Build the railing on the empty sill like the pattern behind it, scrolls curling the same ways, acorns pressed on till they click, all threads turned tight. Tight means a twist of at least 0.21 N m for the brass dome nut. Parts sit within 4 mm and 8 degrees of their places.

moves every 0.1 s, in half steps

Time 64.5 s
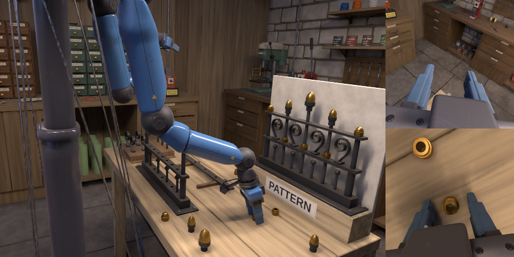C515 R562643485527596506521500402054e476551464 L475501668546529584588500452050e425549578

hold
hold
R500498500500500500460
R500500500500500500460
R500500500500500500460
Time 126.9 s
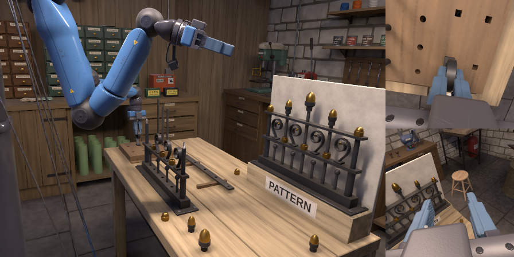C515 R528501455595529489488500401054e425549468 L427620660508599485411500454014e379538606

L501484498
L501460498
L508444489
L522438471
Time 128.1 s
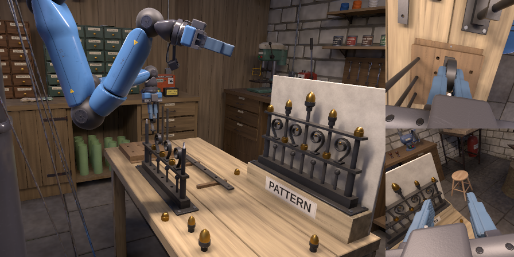C515 R528501455595529489488500401054e425549468 L454588627507598484410499455014e385542590

L565474401498500499500
L560480396
L545484395
L525486395501498498500
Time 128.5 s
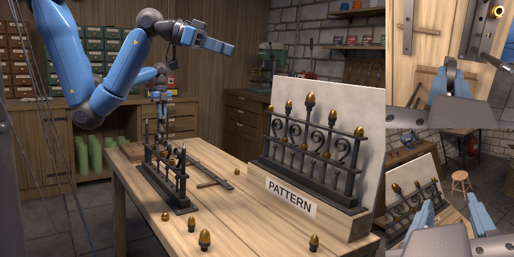C515 R528501455595529489488500401054e425549468 L467583605507598484410499455014e391541583

L493492403
L461496413500498500500
L440502429
L437512448
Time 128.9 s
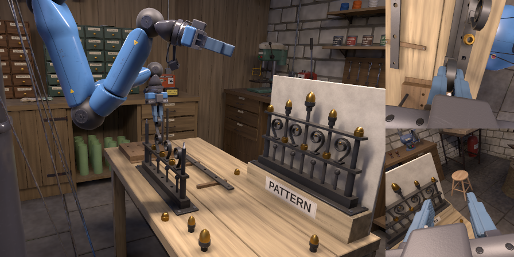C515 R528501455595529489488500401054e425549468 L462583585508599485411500454014e382546574

L454524468
L480534487
L495530497
hold
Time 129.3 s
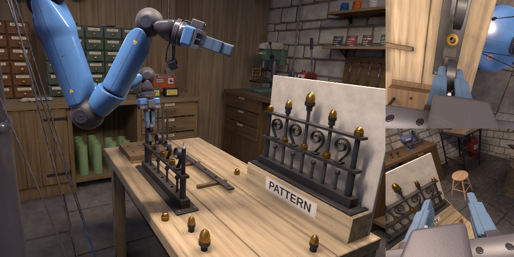C515 R527501455595529489488500401054e425549468 L455588581508598485411500454014e375549572

hold
L500498500
hold
L499500502
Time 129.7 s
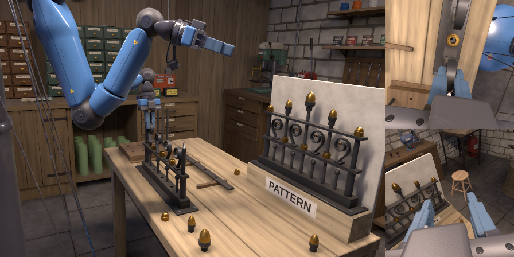C515 R528501455595529489488500401054e425549468 L455589581508598485411500454014e375549572

L499502502
L499506502
L500508500
L500510500
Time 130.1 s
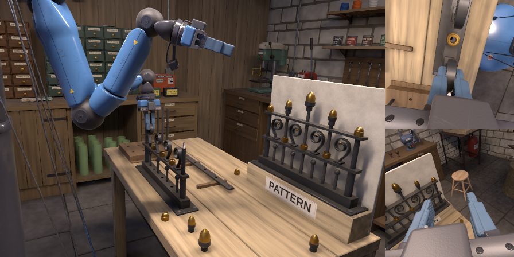C515 R528501455595529489488500401054e425549468 L455591581508598485411500454014e375549572

L498510499
L498510499
L500510500
L500510500
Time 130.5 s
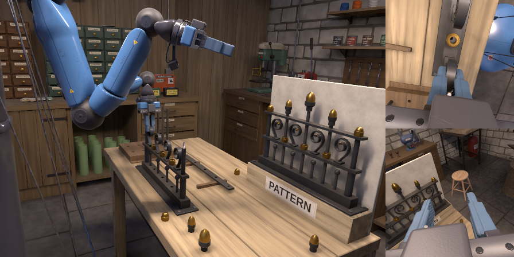C515 R528501455595529489488500401054e425549468 L455593581508598485411500454014e374549572

L500510500
hold
L500502500
hold
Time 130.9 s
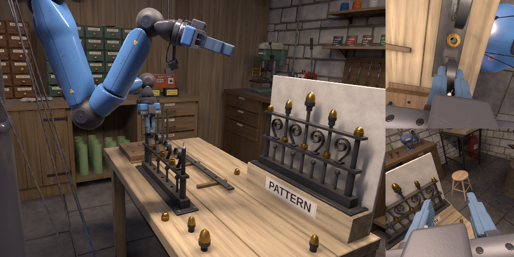C515 R528501455595529489488500401054e425549468 L455594581508598485411500454014e374549572

hold
L500502500500500500526
hold
hold
hold
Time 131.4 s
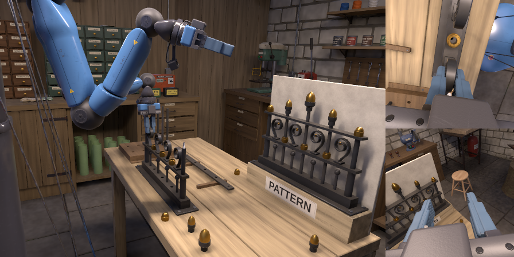C515 R528501455595529489488500401054e425549468 L455595581508599485411500454016e374549572

hold
hold
hold
hold
L500496500
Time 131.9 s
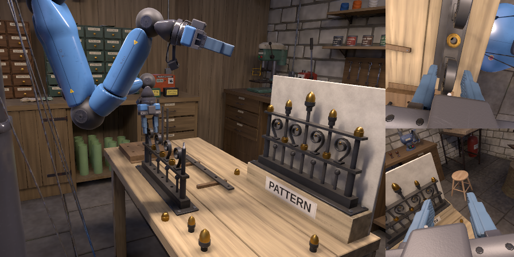C515 R528501455595529489488500401054e425549468 L455595581508598485411500454040e374549572

L499478502
L501450503
L512426516496486495500
L529414534490464493500
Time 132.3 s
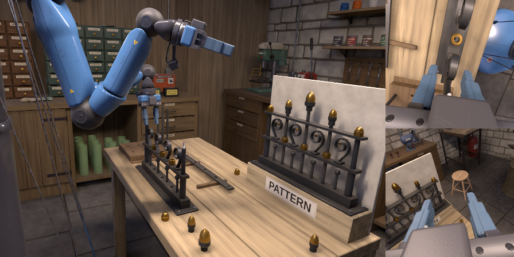C515 R528501455595529489488500401054e425549468 L457583583512598483415501447040e376548573

L538412552487448486500
L537420566485442481500
L528432574485438478500
L521440579486436479500
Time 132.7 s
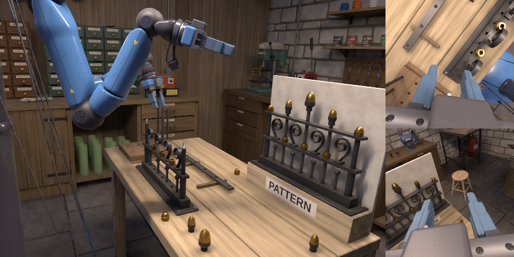C515 R528501455595529489488500401054e425549468 L464566598533593483447503415040e379547578

L515446583492436482500
L510452587494434481500
L507464597496434482500
L507478606496432486500
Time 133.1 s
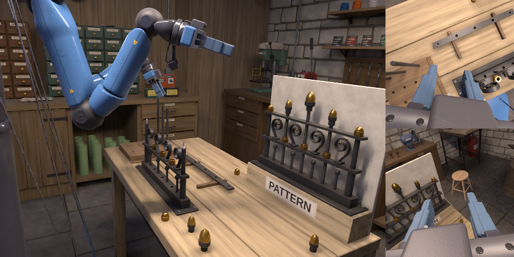C515 R528501455595529489488500401054e425549468 L466557616549587498489503401040e378547582

L507500613497434489500
L509526618499436490500
L508546607500444491500
L507560588501458494500
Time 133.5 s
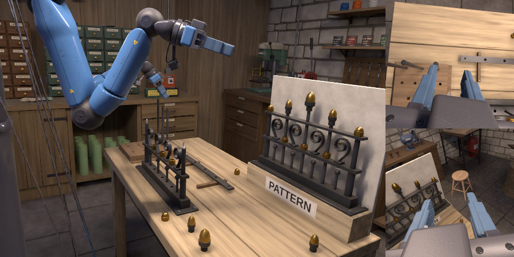C515 R528501455595529489488500401054e425549468 L468563643551583522539500408040e378546586

L504562556502474496500
L502554522501490498500
L501536503
L499514497
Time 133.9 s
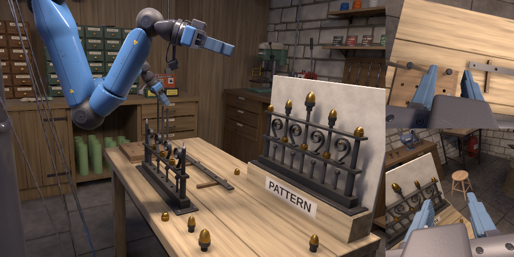C515 R528501455595529489488500401054e425549468 L468573648550582526546500411040e377546586

hold
hold
L509524505
L517546507
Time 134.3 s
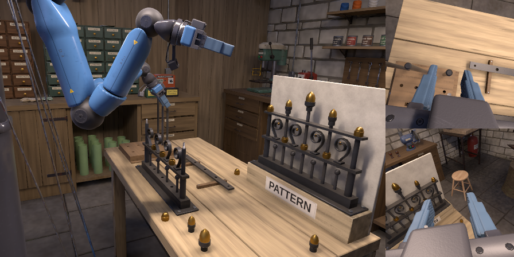C515 R528501455595529489488500401054e425549468 L469577649550583526546500411040e377546586

L517546507
L512534507
L507516504
L503504499
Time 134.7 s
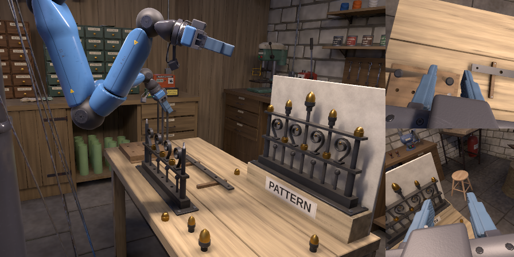C515 R528501455595529489488500401054e425549468 L472583650550582526546500411040e379545587

hold
hold
L498498499500500500460
hold
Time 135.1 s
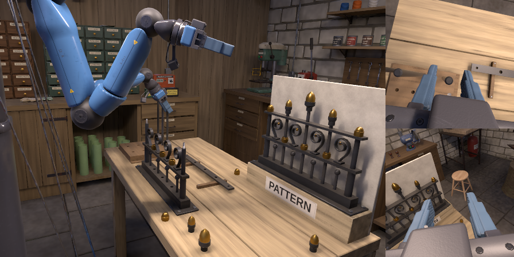C515 R528501455595529489488500401054e425549468 L471582649550582526546500411040e379545587

L499500502
hold
hold
hold
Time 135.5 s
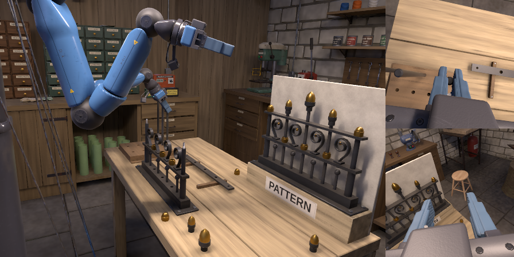C515 R528501455595529489488500401054e425549468 L471583650550582526546500411011e379545587

R496504503 L500494500
R484530517502492501500 L500472500
R469558533502480505500 L501446498
R456580544500464509500 L500438491
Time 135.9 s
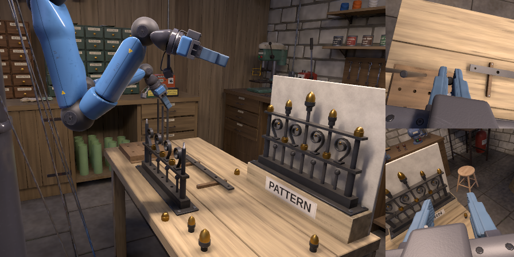C515 R523510461595532499499500400054e417551468 L472575650550583526546500411011e380545587

R447590551500450513500 L502438476
R447592553498442517500 L508438447
R450586550496438516500 L515438422
R454582548493436517500 L522440405500502500500
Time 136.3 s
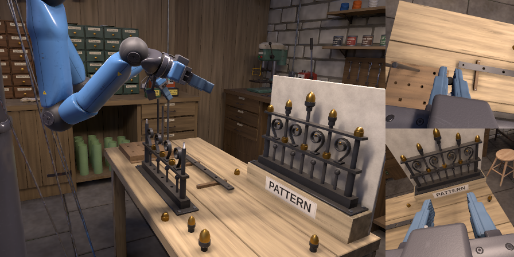C515 R511530472582543537541500409054e402552470 L474562637550583526546500411011e381545585

R455578546491436516500 L524444397500506500500
R451578544490434515500 L524448392501512498500
R447578544488434514500 L523450390501518498500
R444580545487436511500 L524452388500524500500
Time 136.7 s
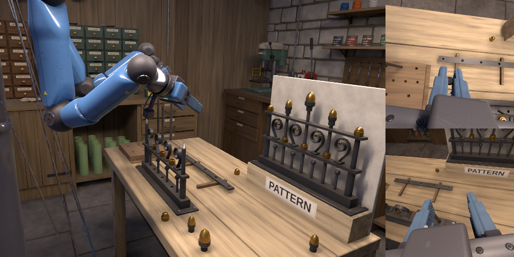C515 R501547482552554567579500439054e404552469 L480551613552582521537501407011e384545579

R442584544485438510500 L524452388500526500500
R441590543486442509500 L527454387500528500500
R443590542487450507500 L530458385500528500500
R454574534491466504500 L530462385499530497500
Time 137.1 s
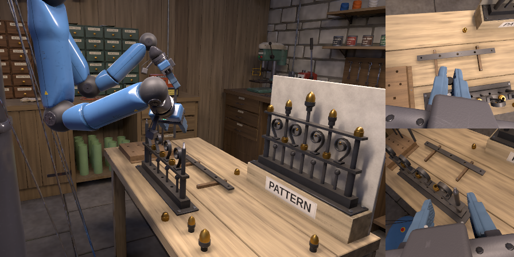C515 R488566491519563575597500475054e404552470 L486541588555583510517501401011e391543573

R467550523495484502500 L528464385499532497500
R483524511497494501500 L527464383500532500500
L525466382500532500500
L525470382498530499500
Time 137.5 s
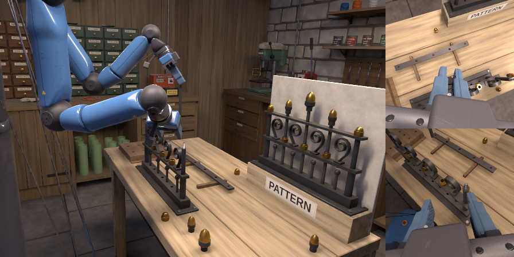C515 R485571493515564575598500480054e401552471 L492534563557582496493501400011e398539566

L523474381498528499500
R500500500 L517480380500528500500
L506486383500526500500
L485498397500520500500
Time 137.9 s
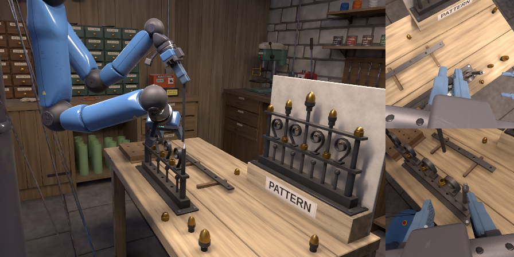C515 R485571493516564575598500480054e401552471 L496531537554583485473500404011e404535557

L467512418500512500500
L455530444
L452544463
L469548481
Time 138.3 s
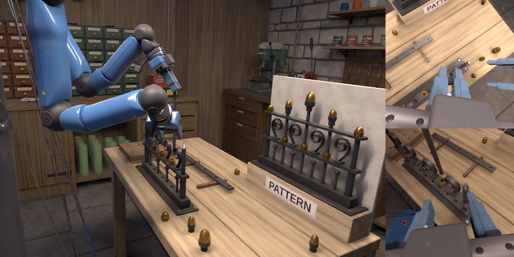C515 R485571493516564575598500480054e401552471 L487539525554583484470501405011e396539553

L488542496
L497524501
hold
hold
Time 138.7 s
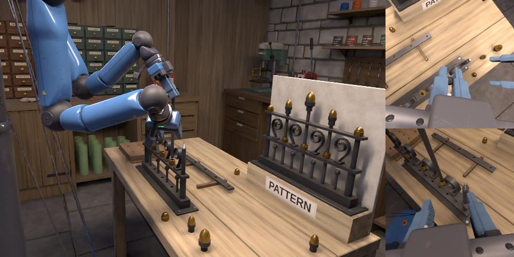C515 R485571493516564575598500480054e401552471 L487543525554583483470500405011e393541554

hold
hold
hold
hold
R500498500
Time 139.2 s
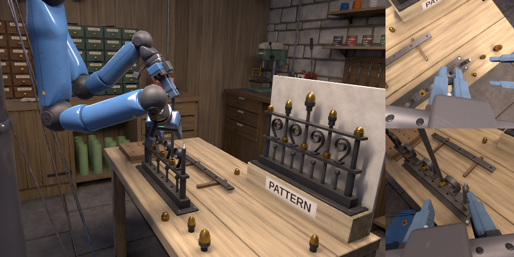C515 R485571493516564575598500480054e401552471 L486543525554583484470500405011e393541554

hold
hold
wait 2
L498502499
L498506499
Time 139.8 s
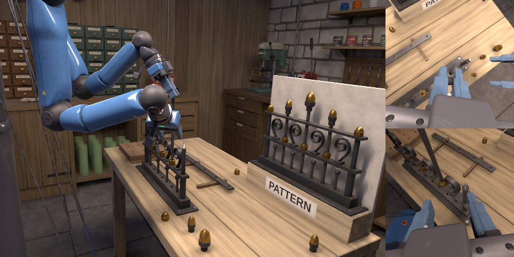C515 R485571493516564575598500480054e401552471 L486544525554583484470500405011e392541554

L498508499
L497510501
L497510501
L498510499
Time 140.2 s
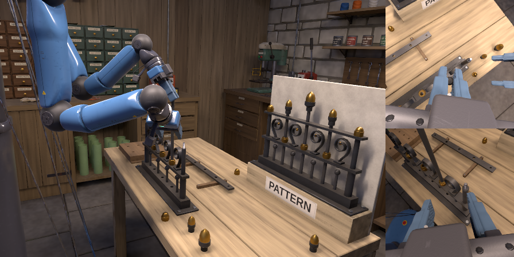C515 R485571493516564575598500480054e401552471 L486546525554583483470500405011e391542554

L498510499
L500510500
L500508500
L499508502
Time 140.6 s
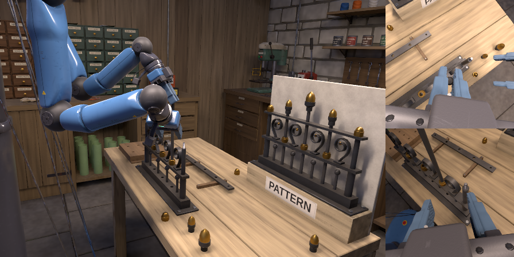C515 R485571493516564575598500480054e401552471 L486549524554583484470500405011e390543554

L497510501
L498510499
L498508499
L500508500
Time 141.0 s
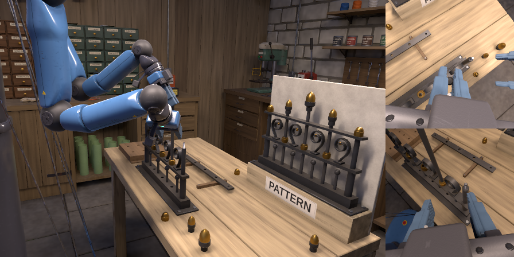C515 R485571493516564575598500480054e401552471 L486551524554583483470500405011e389543555

L499508502
L499504502
hold
L498498499
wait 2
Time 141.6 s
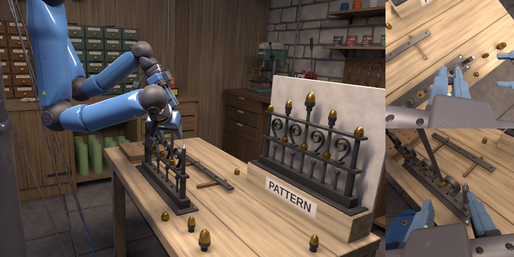C515 R485571493516564575598500480054e401552471 L486552524554583483470500405011e388543555

L500504500
L500530500
L499560502
L499578502
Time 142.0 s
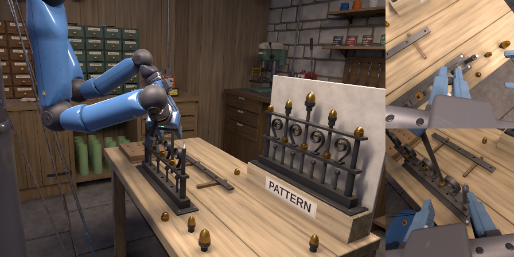C515 R485571493516564575598500480054e401552471 L486559524554583484470500405011e385545556

L499578502
L497560501
L498540499
L498534499
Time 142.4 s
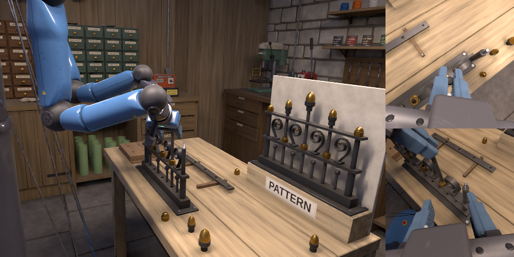C515 R485571493516564575598500480054e401552471 L486574525554583483470500405011e381547557

L497536501
L499536502
L499534502
L498520499
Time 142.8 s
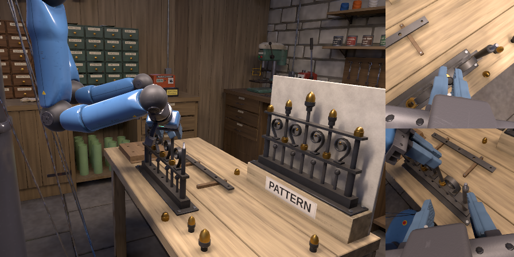C515 R485571493516564575598500480054e401552471 L486582525554583483470500405011e379547558

L498504499
hold
hold
L500502500499500502529
hold
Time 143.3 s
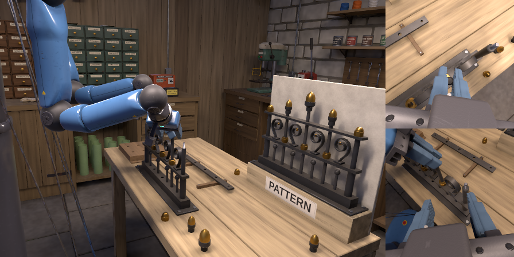C515 R485571493516564575598500480054e401552471 L486582525554583483470500405011e379547558

hold
hold
hold
L500498500
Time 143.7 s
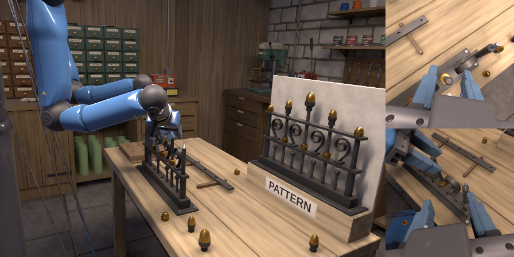C515 R485571493516564575598500480054e401552471 L486583525554583483470500405040e379547558

hold
hold
hold
hold
L500484500
